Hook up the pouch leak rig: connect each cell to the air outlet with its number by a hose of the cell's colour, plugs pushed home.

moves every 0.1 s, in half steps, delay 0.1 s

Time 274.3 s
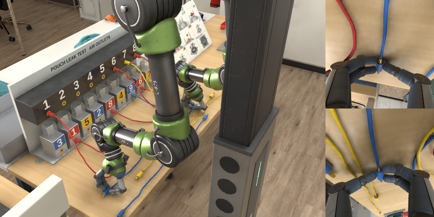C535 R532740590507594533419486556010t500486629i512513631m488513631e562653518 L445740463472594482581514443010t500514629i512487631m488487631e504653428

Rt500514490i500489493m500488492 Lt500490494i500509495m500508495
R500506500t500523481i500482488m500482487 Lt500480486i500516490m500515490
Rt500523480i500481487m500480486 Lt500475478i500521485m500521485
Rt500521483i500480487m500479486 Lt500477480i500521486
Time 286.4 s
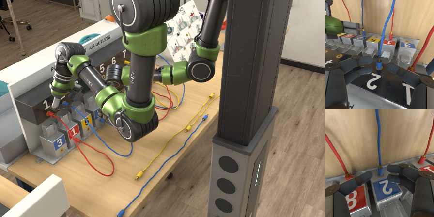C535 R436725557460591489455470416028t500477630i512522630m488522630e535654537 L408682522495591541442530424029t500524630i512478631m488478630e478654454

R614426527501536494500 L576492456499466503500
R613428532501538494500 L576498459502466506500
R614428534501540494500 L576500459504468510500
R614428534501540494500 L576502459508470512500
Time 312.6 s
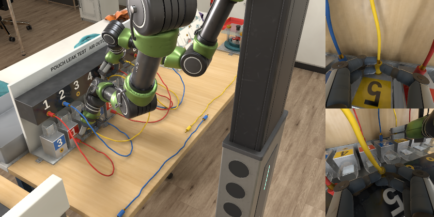C535 R434691578457589486451464421000t500494627i512516634m488497623e526650543 L417734541485595528441514421004t500508624i512488630m488486631e474646473

hold
hold
hold
hold
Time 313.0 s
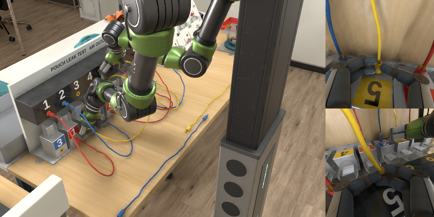C535 R434691578457589486451464421000t500494627i512516634m488497623e528651542 L417734541485595528441514421004t500509624i512488630m488486631e476648471

hold
L492496505
R494506506 L486488504
R486506511 L476486511
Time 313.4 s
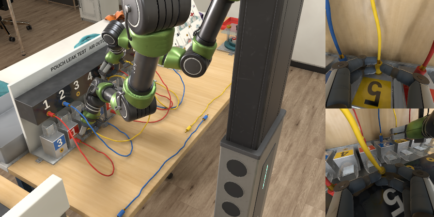C535 R434691578458589485451464421000t500494627i512516634m488497623e527651542 L418734541486595528441514420004t500509624i512488630m488486631e476648471

R477506517 L465488520
R469504522 L457488525
R464504525 L448488531501498502500
R465504527 L448488531
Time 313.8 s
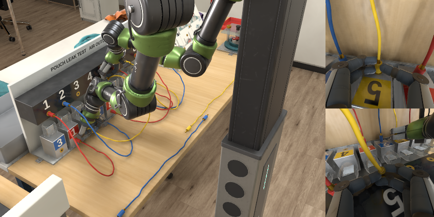C535 R434691578458590486450464421000t500494627i512516634m488497623e526651542 L417734541487595527441514421004t500508625i512488631m488486631e475647472

L452488528
R475506521 L462488522
R484506512 L474488514
R493504507 L484488508
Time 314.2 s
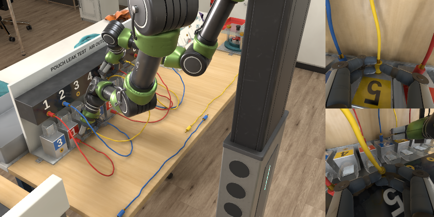C535 R434691578458589486451464421000t500494627i512516634m488497623e525650543 L417734541487596526441513421004t500508625i512488631m488486632e473646474

R499504503 L494488502
R499504503 L494488502
R499504503
L492490503
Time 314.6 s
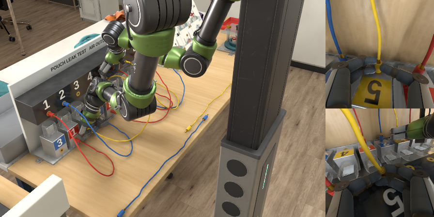C535 R434691578458589486451464421000t500494627i512516634m488497623e527651542 L417734541486595527441514420004t500508625i512488631m488486632e475648471

hold
hold
hold
L492500505
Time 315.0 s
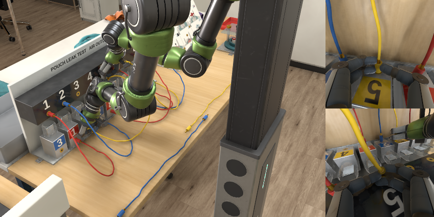C535 R434691578458589486451464421000t500494627i512516634m488497623e528651542 L417734541486595527441514420004t500508625i512488631m488486632e476648470

R494504506 L492508510
R486504511 L480510517
R477504517 L470510524
R469504522 L460508530
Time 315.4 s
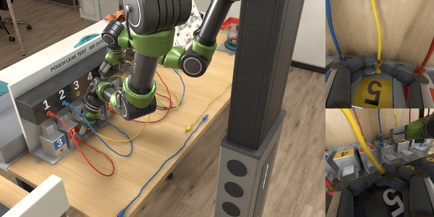C535 R434691578458590485451464421000t500494627i512516634m488497623e527651542 L417734541486595527441514420004t500508624i512488631m488486631e475647471

R464506525 L453508534
R464506525 L453506534
L455506533
R474506519 L465506527
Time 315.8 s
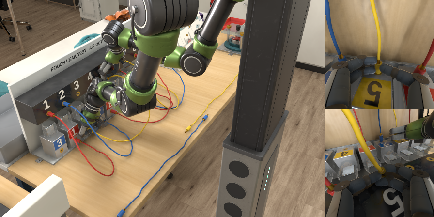C535 R434691578458589485451464421000t500494627i512516634m488497623e525650543 L417734541486595526441513420004t500508624i512488630m488486631e473646474

R483504513 L477506519
R493504507 L489506512
R499504503 L499506506
R501504502 L499506506
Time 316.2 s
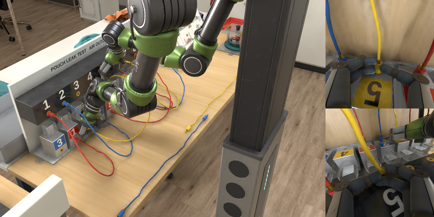C535 R434691578457589486451464421000t500494626i512516634m488497623e526650543 L417734541485595527441514420004t500508624i512488630m488486631e474646473

hold
R498504504
hold
hold
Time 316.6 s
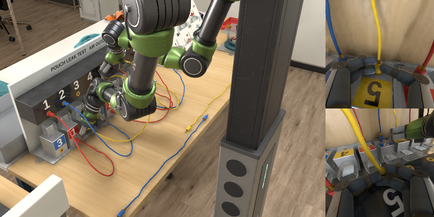C535 R434691578457589486451464421000t500494627i512516634m488497623e527651542 L417734541485595527441514420004t500508624i512488630m488486631e476648471

hold
hold
hold
hold
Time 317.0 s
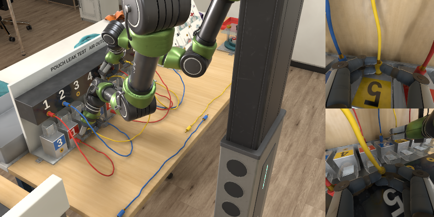C535 R434691578458590485451464421000t500494627i512516634m488497623e527651542 L417734541485595527441514420004t500508624i512488630m488486631e476648471

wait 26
Ri500470481m500492495
hold
hold
hold
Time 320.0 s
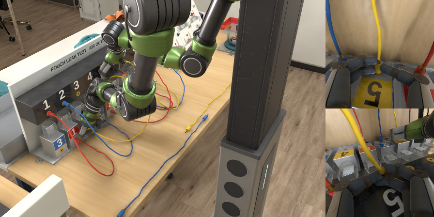C535 R434691578458590485451464421000t500494627i512516634m488497623e527651542 L418734541485595527441514420004t500508624i512488630m488486631e476648471

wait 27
Rt500521482m500491494
hold
hold
hold
hold
hold
hold
hold
hold
hold
hold
hold
hold
hold
hold
hold
R517494501 L499506506t500481486i500521487
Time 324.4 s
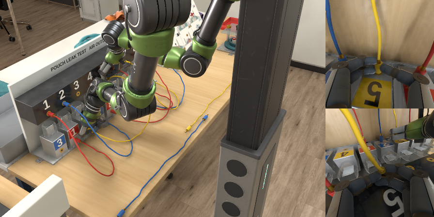C535 R434691578458590485451464421000t500494627i512516634m488496623e527651542 L418734541485595527441514420004t500509624i512488630m488486631e476648471

R538482497498502501500 L500504504t500489493i500514492m500515491
R566468491498504501500 L502504503t500504502i500500498m500502497
R589458486498506501500i500470480m500492496 L502504503499502498500t500514505i500491500m500493500
R601452483499508498500t500518485i500472483m500494498 Lt500515506i500489501m500491501
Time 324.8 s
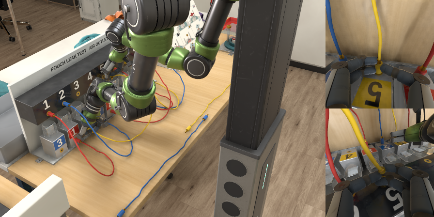C535 R440688577457589486450463422000t500495627i512516634m488496623e531652541 L418735542486595527441514420006t500510624i512488630m488486630e476648471

R609450481501510497500t500517487i500474484m500496499 L503502501t500514505i500489501m500490501
R612458479501516497500t500519484i500472482m500494497 L503498498t500506502i500495501m500495501
R614472477502522496500t500521481i500470480m500492495 Lt500501500i500499500m500498500
R610496475503530493500 Lt500498500
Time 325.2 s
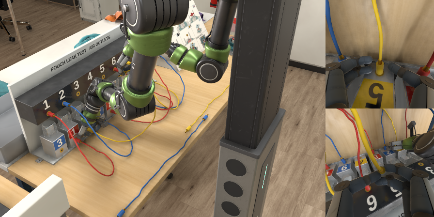C535 R456681575457590488445464425000t500494627i512516634m488496624e543655536 L418735542487595527441514421031t500525630i512477631m488477631e476648471

R605516476503536493500 Lm500501500
R600532474503540493500
R598540476503542493500t500519484i500472482m500494497
R600544474506542494500t500516487i500475485m500497498
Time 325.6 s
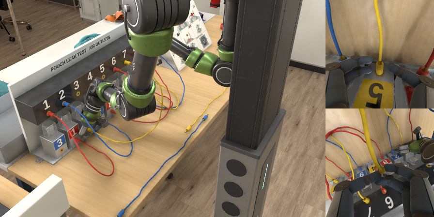C535 R472684571459591498430467436000t500494627i512516634m488496624e557655531 L418735542487595527441514421028t500523630i512478631m488478631e476648471

R603546475507542496500t500513490i500478487m500499500
R604546474505542497500t500510494i500481490m500501502
R603546475505542497500m500501502
R594550483504544495500t500510493
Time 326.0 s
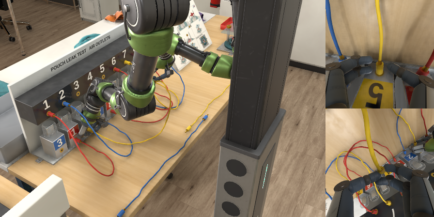C535 R486690568461592508418470451000t500494627i512516634m488497624e572653525 L418735542487595527441514421028t500523630i512478631m488478631e476648471

R583556492503544493500
R569562504502542492500
R559568510501542490500
R550570516501542490500
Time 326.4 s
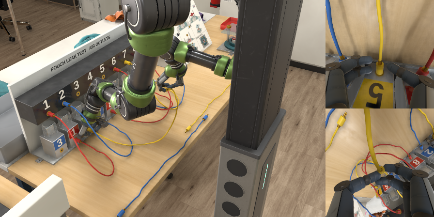C535 R501700567468593519407473473000t500494628i512516634m488497625e582650521 L418735542487595527441514421028t500523630i512478631m488478631e476648471

R550572518501542490500
R548570519501542490500
R549570521501542490500
R549572521501542490500
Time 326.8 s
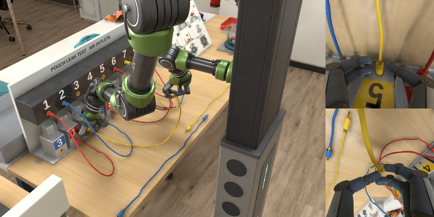C535 R508711571478594526403478495000t500494628i512516634m488497625e582650519 L418735542487595527441514421028t500523630i512478631m488478631e476648471

R551574520501542490500
R550580523504542491500
R548582527505540492500
R540576529504532495500t500512491i500480489
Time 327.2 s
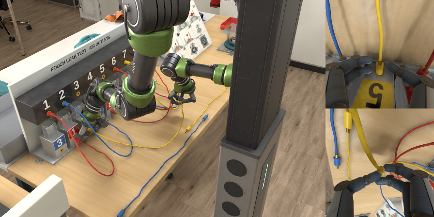C535 R516723575489595531403483517000t500494628i512516634m488497625e579651517 L418735542487595527441514421028t500523630i512478631m488478631e476648471

R532568527502524496500t500514489i500478487m500498499
R522554524501514497500t500517487i500476486m500496498
R516542518501510497500t500518485i500474484m500494497
R511526510
